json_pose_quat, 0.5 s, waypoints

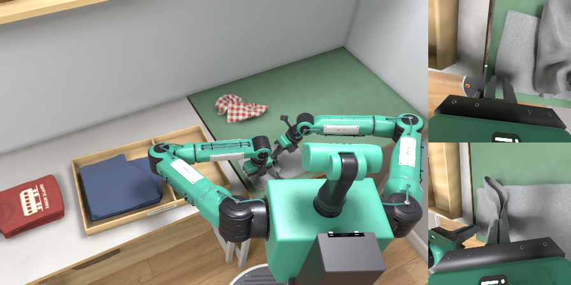R 520 37 852, -7 48 -87, 55 -71 -44, 2. L 424 124 818, 0 0 -100, 41 -91 0, 16. Base. Camera -506 367 2166, 64 -4 -76, -4 -100 3
{"right": {"position": [0.520, 0.037, 0.852], "rotation": [0.250, -0.925, -0.284, -0.040], "gripper": 0.002}, "left": {"position": [0.424, 0.124, 0.818], "rotation": [0.001, 0.978, 0.210, -0.001], "gripper": 0.016}, "base": [0.000, 0.000, 0.000]}

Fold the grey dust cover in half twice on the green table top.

{"right": {"gripper": 0.000}, "left": {"position": [0.412, 0.114, 0.825], "rotation": [0.000, 0.978, 0.209, -0.002]}}
